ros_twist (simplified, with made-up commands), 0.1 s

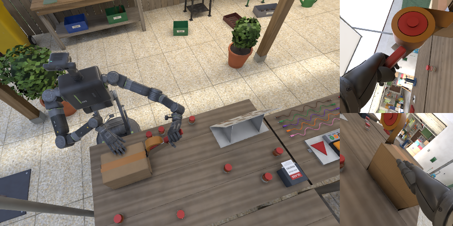R 482 117 151, 25 11 -96, 88 39 27, 29, tips 55 104 74, 26 143 97, 4 154 101, -18 145 98, -40 123 85. L 681 479 290, 85 5 -52, -37 76 -53, 0, tips 21 -70 83, 21 -69 125, 5 -30 80, -7 -30 70, -17 -26 76. Base. Camera 1065 341 1281, -52 15 -84, 35 94 -5

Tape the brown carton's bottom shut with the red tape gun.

right_twist: {linear: {x: 0.000, y: 0.000, z: 0.000}, angular: {x: 0.00, y: 0.00, z: 0.00}}
right_gripper: {position: 0.014}
right_thumb: {thumb_x: 0.000, thumb_y: 0.000, thumb_z: 0.000}
right_index: {index_x: 0.000, index_y: 0.000, index_z: 0.000}
right_middle: {middle_x: 0.000, middle_y: -0.006, middle_z: 0.011}
right_ring: {ring_x: 0.000, ring_y: 0.000, ring_z: 0.000}
right_little: {little_x: 0.000, little_y: 0.000, little_z: 0.000}
left_twist: {linear: {x: -0.003, y: -0.007, z: 0.000}, angular: {x: 0.00, y: 0.00, z: 0.00}}
left_gripper: {position: 0.000}
left_thumb: {thumb_x: 0.000, thumb_y: 0.000, thumb_z: 0.000}
left_index: {index_x: 0.000, index_y: 0.000, index_z: 0.000}
left_middle: {middle_x: 0.000, middle_y: 0.000, middle_z: 0.000}
left_ring: {ring_x: 0.000, ring_y: 0.000, ring_z: 0.000}
left_little: {little_x: 0.000, little_y: 0.000, little_z: 0.000}
cmd_vel: {linear: {x: 0.000, y: 0.000}, angular: {z: 0.00}}
